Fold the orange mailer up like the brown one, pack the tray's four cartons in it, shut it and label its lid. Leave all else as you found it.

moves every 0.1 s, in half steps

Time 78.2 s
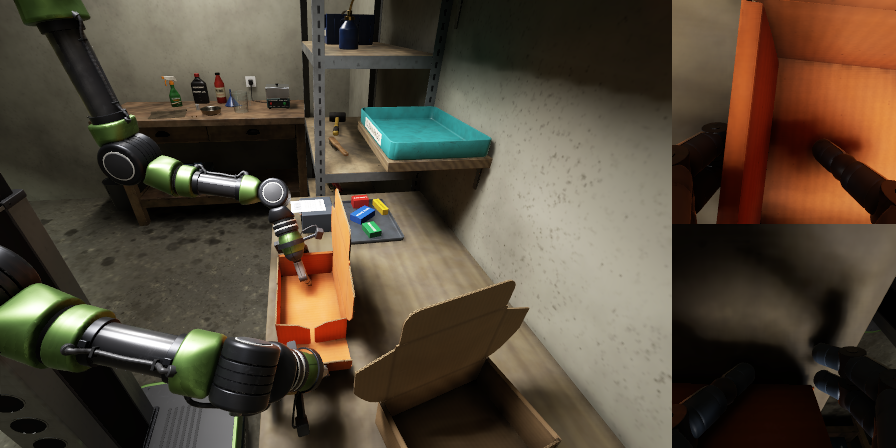C533 R480640333485592536406498467044t500469646i512530647m488530647e389565316 L480640410528595512517507402043t500531645i512470647m488470647e378565424

R499478510508500497500
R497466510509492491500
R499462510512482484500 Lm500504499
R499464510516468474500
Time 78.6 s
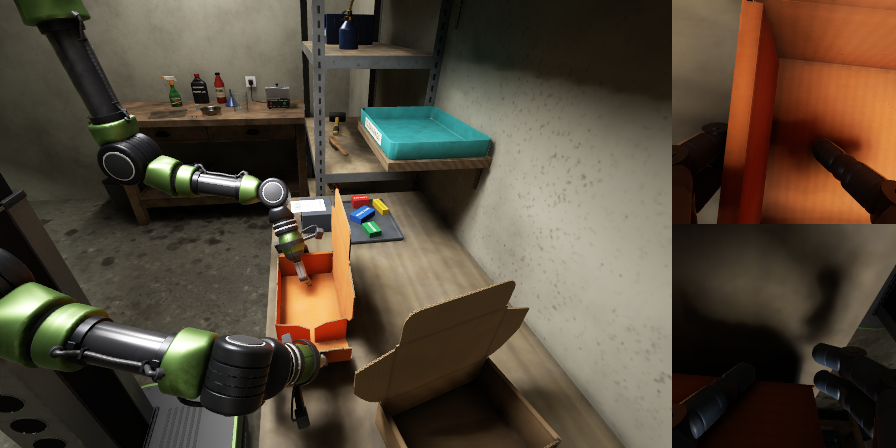C533 R479635335489590541408506461044t500469646i512530647m488530647e387565316 L480640410528595512517507402043t500531645i512470647m488470647e378565424

R498468512519458464500 Li500503499
R500474514520450456500
R501478518523444451500 Lt500509502
R505480523522440444500
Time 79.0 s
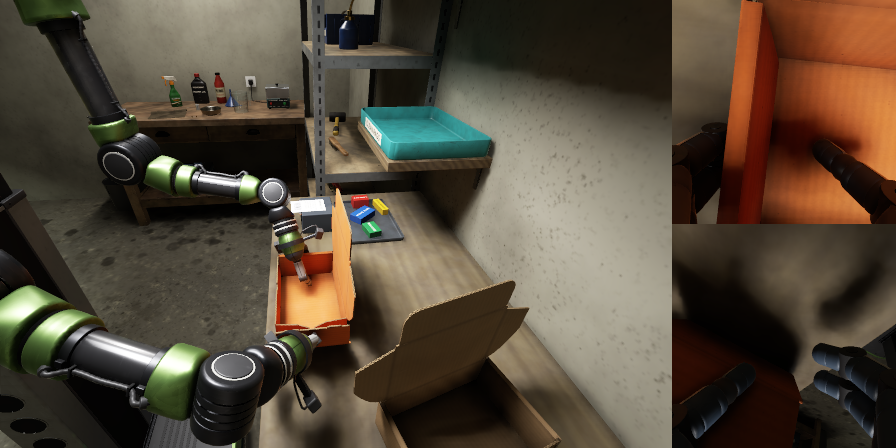C533 R480630338498586550430535438043t500470646i512530647m488530647e387565316 L480640410528595512517507402043t500531645i512470646m488470647e378565424

R506482527521438438500
R506486531517436434500
R507488535516436430500
R509488540512438429500t500499500 Lt500510502
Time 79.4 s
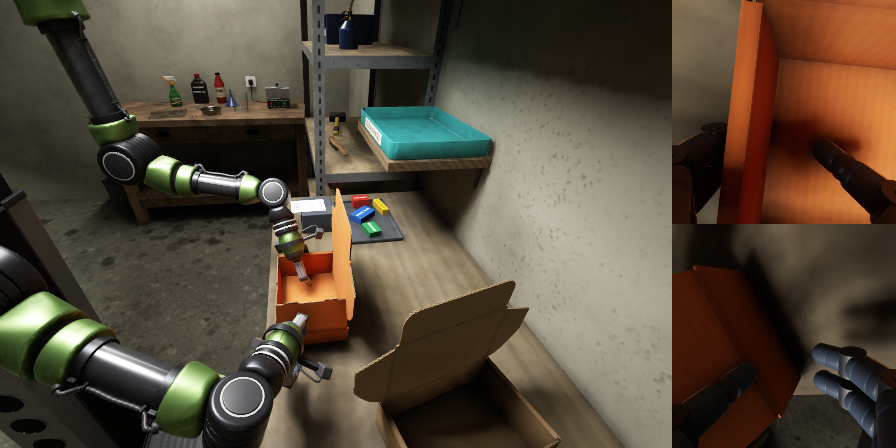C533 R481627344511578561478562424042t500470645i512530647m488530647e392565315 L480640410528595512517507402043t500531645i512470646m488470647e378565424

R510488542510440431500
R508490544507448434500t500498500
R506494543504456442500
R502500543500468454500t500497500
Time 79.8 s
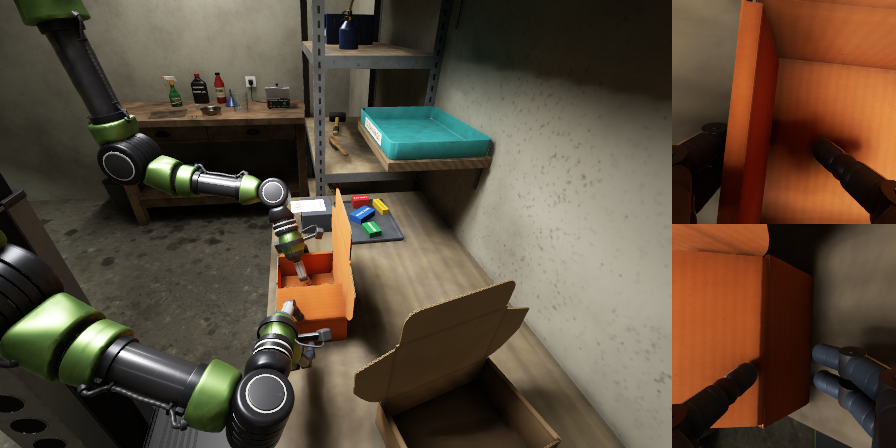C533 R483625352520570569527564428041t500471645i512530647m488530647e398565314 L480640410528595512517507402043t500531646i512470646m488470647e378565424

R498502542497480465500 Lm500503499
R494512542493492475500 Lm500503498
R493524539492500485500t500496501
R494524529493502491500 Li500503500
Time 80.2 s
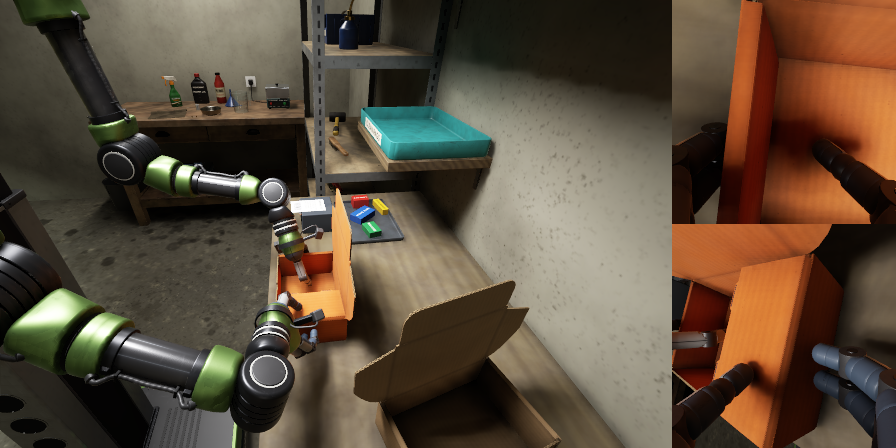C533 R482627359526568568540556428045t500467645i512530647m488530647e397565315 L480640410528595512517507402043t500531646i512470646m488470646e378565424

hold
R497510504
Lm500503500
Rt500501501 Lt500511501
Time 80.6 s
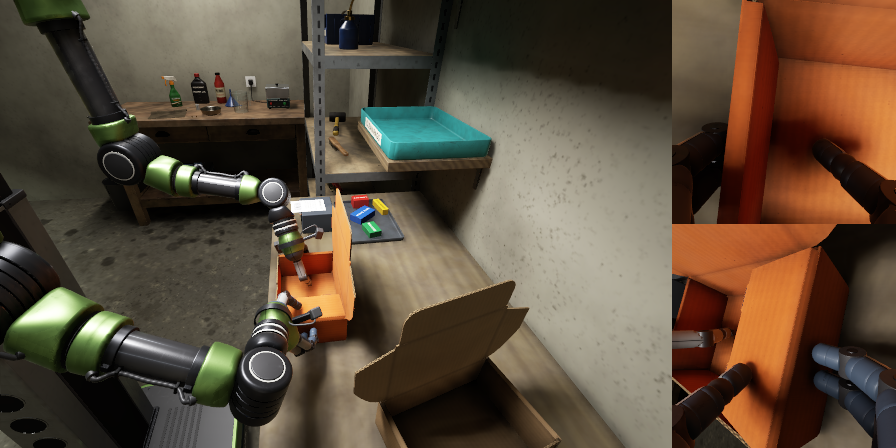C533 R482628360527568568541555428046t500467645i512530647m488530647e396565315 L480640410528595512517507402044t500531646i512470647m488470646e378565424

hold
R496506499496504499500t500499500i500495500m500495500
R484512500484510496500t500506498i500495499m500495499 Lm500503500
R473518502473516492500i500496499
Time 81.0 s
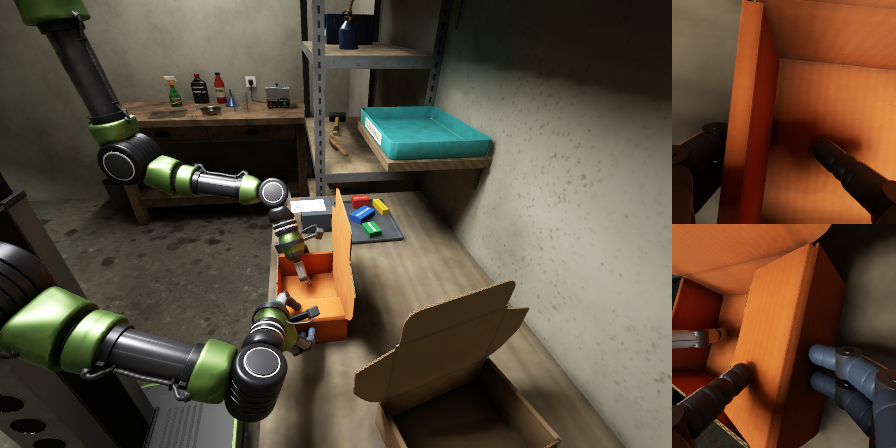C533 R481629360531571563540551424041t500468645i512527646m488527646e393565316 L480640410528595512517507402044t500531645i512470647m488470646e378565424

R473522506463522489500t500507499i500497499m500497499
R481524507459526488500i500497500m500497500 Lm500503500
R491524509457528488500i500496499m500496499 Li500502499
R497524508455530488500i500495499m500495499
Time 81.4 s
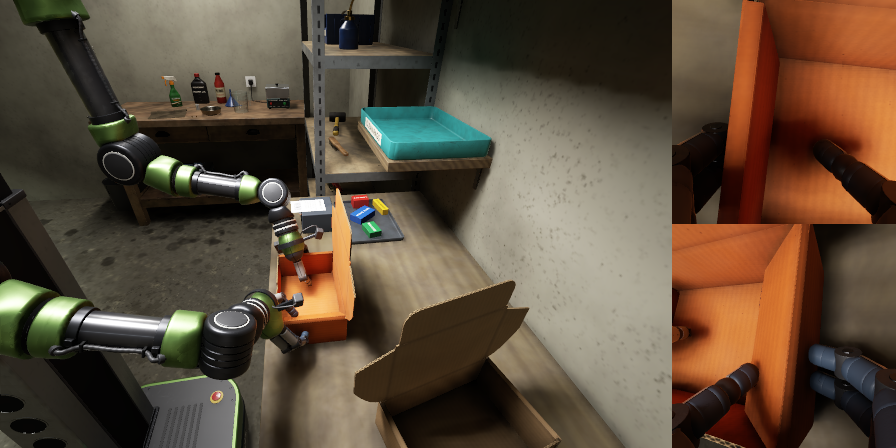C533 R478633361544581539530527409036t500473644i512526646m488526646e380565316 L480640410528595512517507402044t500531645i512471647m488470647e378565424

R501524508453530487500
R503522508455530490500t500503500i500495500
R505518507459528490500t500504499i500494499m500494499
R505512507463528489500t500505499i500493499m500493499
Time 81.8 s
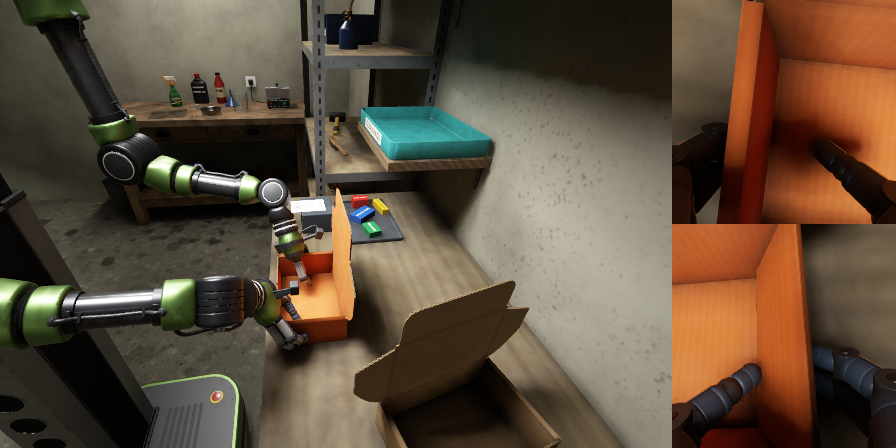C533 R479637362553584507515499401032t500475644i512524646m488524646e375564312 L480640410528595512517507402044t500531645i512470646m488470647e378565424

R505510507467524489500t500505499i500492499m500492499 Lt500510502m500502500
R505506507473520490500t500505499i500491498m500492498
R505504505485514494500t500505499i500490498m500491498
Ri500492498m500492498 Lt500511502i500502500
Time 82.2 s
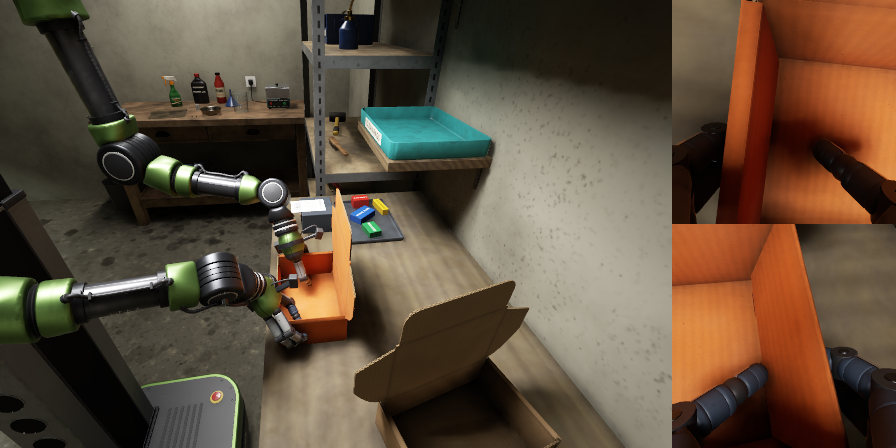C533 R480638362557581489504484401026t500480643i512523646m488523646e377565310 L480640410528595512517507402044t500531645i512470646m488470647e378565424

Rt500501500i500493498m500494499
Rt500498501i500496499m500496499
Rt500496502i500497500m500497500
R502502500504498501500t500499500i500492498m500492498
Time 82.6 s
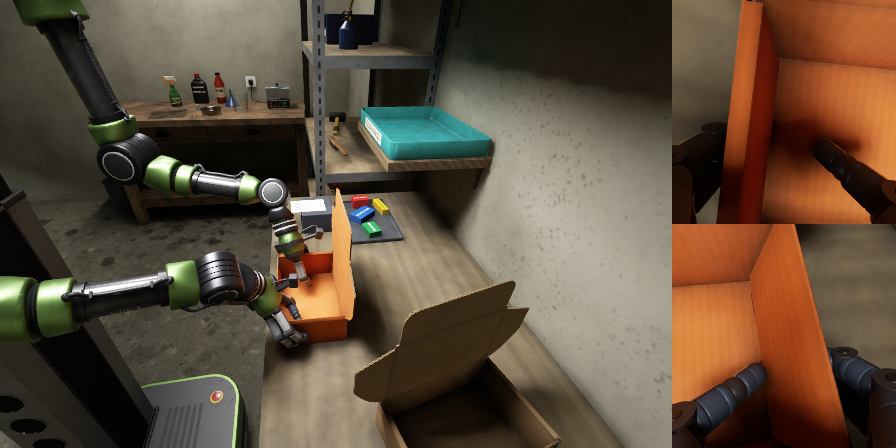C533 R480638362557581489504484401029t500478644i512524646m488524646e377565310 L480640410528595512517507402044t500531645i512470647m488470647e378565424

R501506490514492502500t500508497i500485495m500486496
R501508482524486503500t500510497m500485496
R501508480526484504500t500511497i500485496m500485496
R501508482522486503500t500512497i500487497
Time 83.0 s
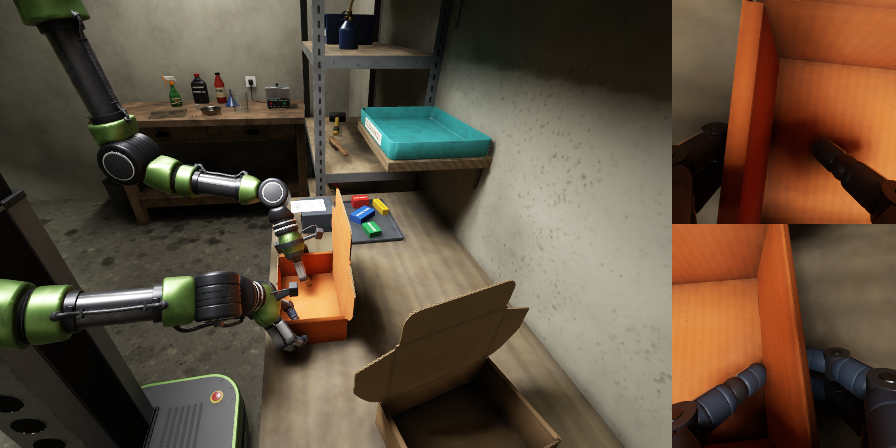C533 R480639360556583503512496401020t500479644i512516644m488516644e375564311 L480640410528595512517507402044t500531645i512470647m488470647e378565424

R500506488516492502500t500514495
Rt500517494i500490498m500491498 Lt500511502
R499504494t500518494i500490498m500491498
R499506494t500519493i500489497m500490498
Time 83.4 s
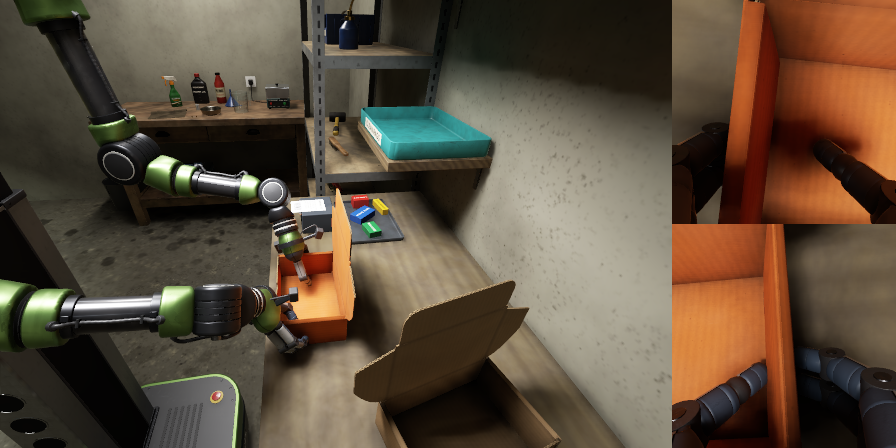C533 R480640359555583509515501401015t500481644i512514644m488514644e374564312 L480640410528595512517507402044t500531646i512470647m488470647e378565424

R499510494t500519492i500488496m500488496 Li500501500
R499512496t500519492i500487496m500487496
Rt500519491i500486495
Rt500519491i500486495m500487495
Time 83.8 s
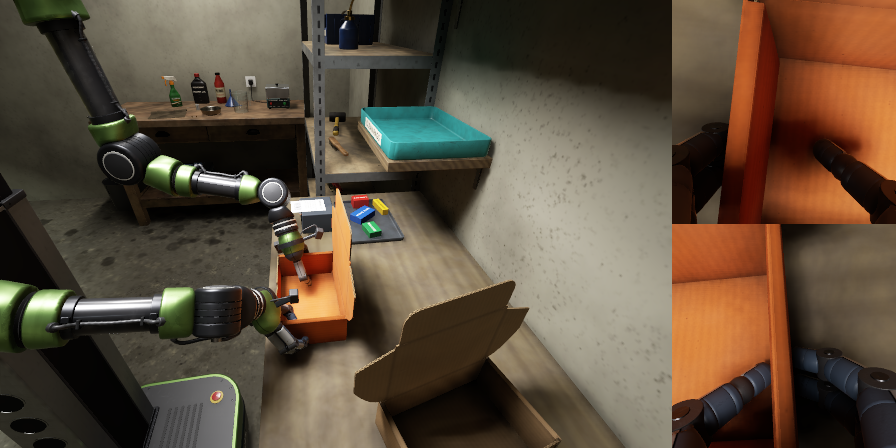C533 R480640359555583509515501401011t500484643i512512644m488512644e375564312 L480640410528595512517507402044t500531646i512470647m488470647e378565424

Lm500501499
Rt500520491i500485495m500486495
hold
Rt500521490i500485494m500485495
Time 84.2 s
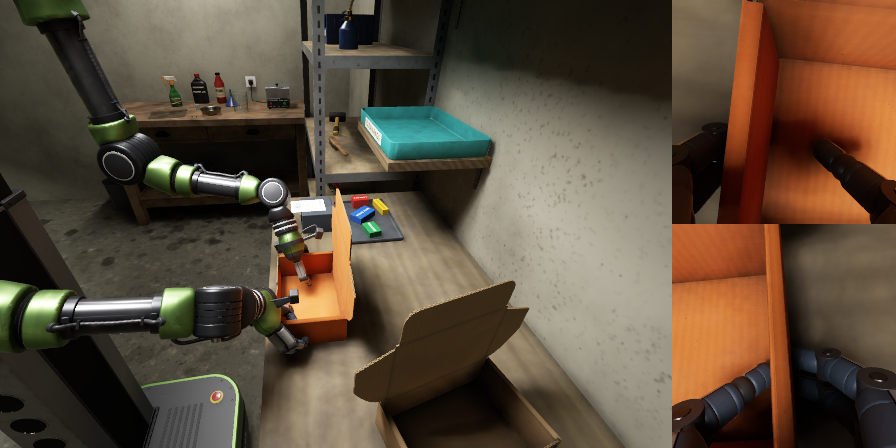C533 R480640359555583509515501401009t500485643i512511644m488511644e375564312 L480640410528595512517507402044t500531646i512470647m488470646e378565424

hold
Rt500522489i500483493m500484494 L495502503t500495501m500500501
L494478517502502502500t500488500i500501500
Rt500523488i500483493m500483493 L494442525t500487500
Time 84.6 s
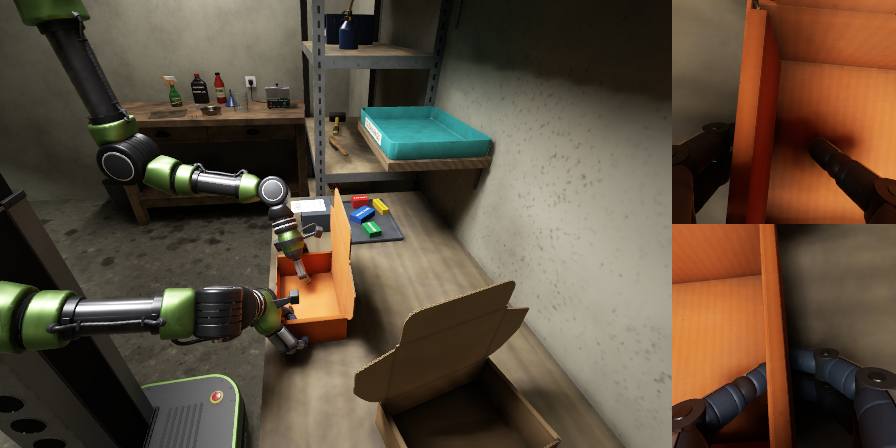C533 R480641359555583509515501401006t500486643i512510643m488510643e375564312 L479638412528595512516508402037t500525646i512471647m488470647e377565424

L497398522502502500500t500485499
R496506499t500523487i500484493m500484493 L500386502494502497500t500489496i500510498m500511498
R498506500 L508406471475508488500t500497500i500503500m500504500
R504504499t500524487i500483493m500482493 L519438438454510481500t500498500i500510500m500510500
